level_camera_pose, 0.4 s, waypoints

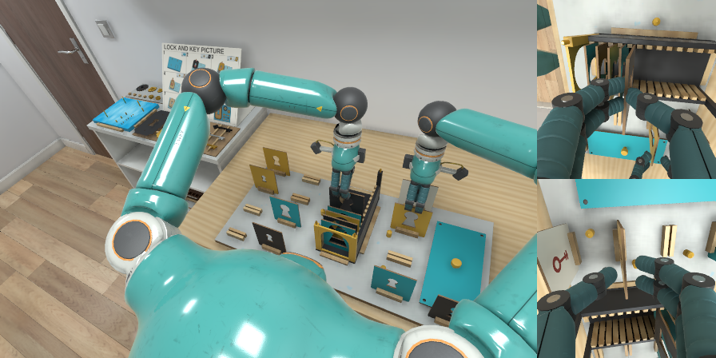R 267 649 504, -5 99 -9, -47 -10 -87, 18, tips 0 -18 145, 12 17 146, -12 17 146. L 94 604 528, -5 99 -10, 47 11 88, 0, tips 0 7 144, 12 -7 146, -12 -7 146. Base. Camera 798, -11 71 70, 99 16 0
R567662376495599491453490413018t500500500i500500500m500500500 L524651382495599490547511588000t500500500i500500500m500500500 B500500500

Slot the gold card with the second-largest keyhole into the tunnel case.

R567666376495599491453490413008t500507498i500494499m500494499 L524662382t500475483i500521488m500519490
